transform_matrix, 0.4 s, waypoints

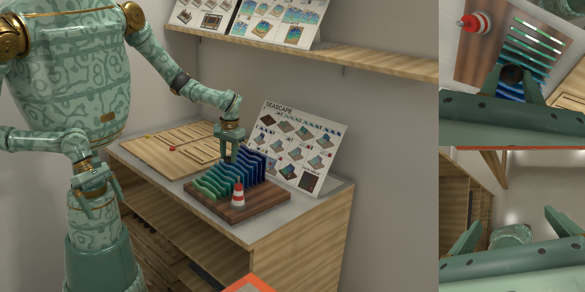R 249 -142 1034, 49 -1 -87, -1 -100 1, 110. L 414 301 1059, 0 0 -100, -99 15 0, 39. Base. Camera 1094 -833 1707, -49 77 -41, 84 54 1
right matrix: 0.870 -0.009 0.493 0.249 -0.005 -1.000 -0.009 -0.142 0.493 0.006 -0.870 1.034; gripper: 0.110
left matrix: -0.145 -0.989 -0.004 0.414 -0.989 0.145 -0.003 0.301 0.004 0.003 -1.000 1.059; gripper: 0.039
base: 0.000 0.000 0.000

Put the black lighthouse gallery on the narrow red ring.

left matrix: -0.334 -0.943 0.003 0.496 -0.943 0.334 -0.004 0.235 0.003 -0.005 -1.000 1.067; gripper: 0.029
base: 0.000 0.000 -0.001
